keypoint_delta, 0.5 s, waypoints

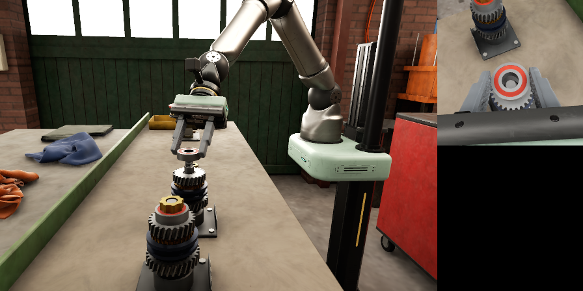R -56 161 554, -19 69 -70, -97 0 26, 46. Base. Camera 328, 0 27 96, 100 -2 0

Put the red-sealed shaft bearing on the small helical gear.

R500531500491501504510501498 B500500500
